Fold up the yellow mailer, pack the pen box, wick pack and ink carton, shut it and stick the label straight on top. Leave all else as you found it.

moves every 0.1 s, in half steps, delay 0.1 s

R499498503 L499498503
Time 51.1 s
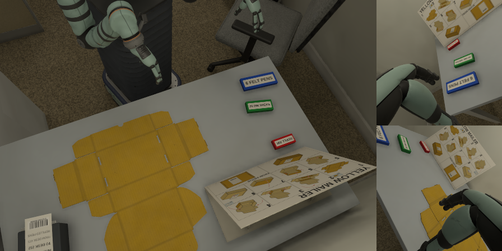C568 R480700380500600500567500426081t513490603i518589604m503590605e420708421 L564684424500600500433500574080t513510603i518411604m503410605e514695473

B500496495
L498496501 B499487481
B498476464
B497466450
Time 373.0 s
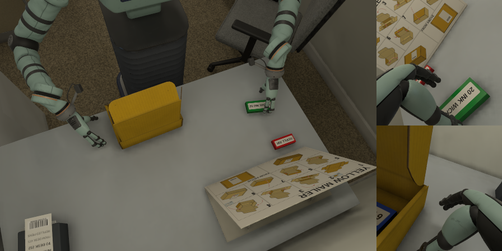C568 R437723333546587518536500407081t513489603i518589604m504590605e367702406 L586725367500600500487500599073t512503605i517418606m503418605e601669461

hold
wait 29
L501518502500498500500
L502540504500496500500
L502538504
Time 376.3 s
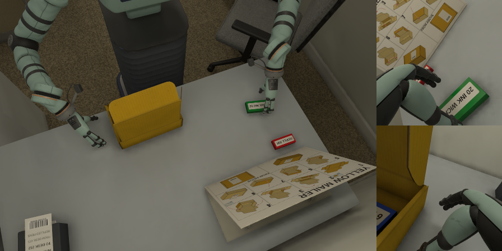C568 R437723333546587518536500407081t513489603i518589604m504590606e367702406 L587728367500600501486499599073t512503605i517418606m503418605e600671461

L499528503
L498522501
L498520501
hold
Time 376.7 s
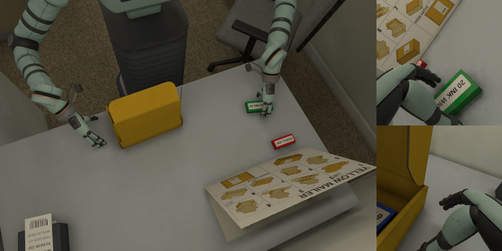C568 R437723333546587518536500407081t513489603i518589604m504590605e367702406 L587735367500600501486499599073t512503605i517418606m503418605e599675461

L501502502
hold
L499496503
hold
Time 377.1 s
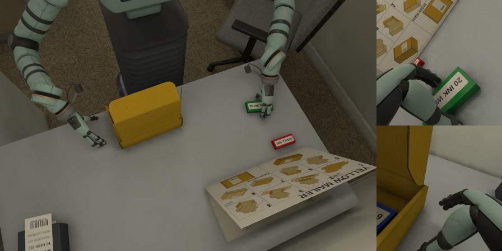C568 R437723333546587518536500407081t513489603i518589604m504590605e367702406 L587736368500600501486499599073t512503605i517418606m503418605e599675461

hold
Lt500496500i500502500m500503500
Lt500495500i500503500m500505500
hold
Lt500496500i500503500m500505500
Lt500496500m500505500
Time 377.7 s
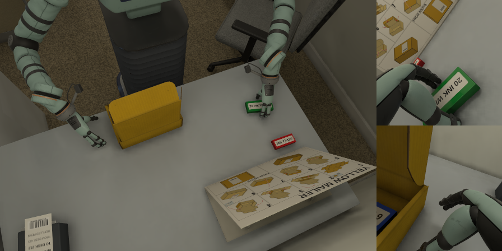C568 R437723333546587518536500407081t513489603i518589604m504590606e367702406 L587736368500600501486499599064t512498605i517421606m503422605e599675461

Lt500496500i500503500m500505500
Lt500496500m500505500
Lt500496500i500503500m500505500
Lt500496500m500505500
